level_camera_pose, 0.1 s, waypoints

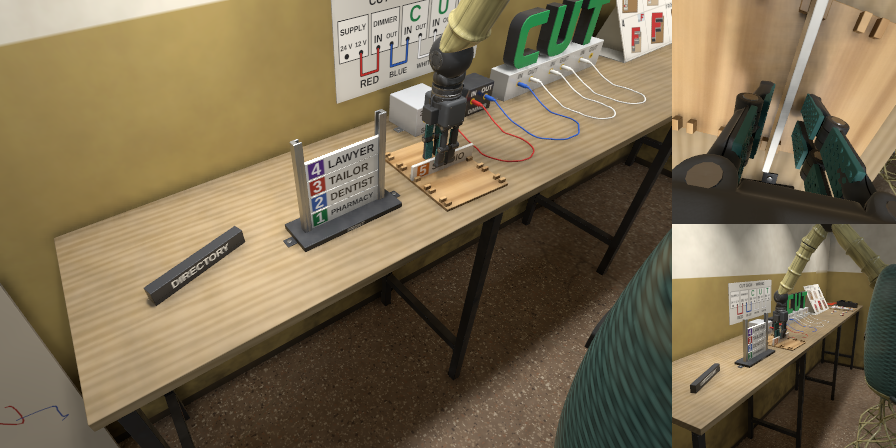R 215 556 869, 0 100 0, 48 0 -88, 30. Base. Camera 613, -3 66 75, 100 5 0
R554639467500600500548500412030 B500500500

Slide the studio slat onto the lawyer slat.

R554642467500600500548500412030
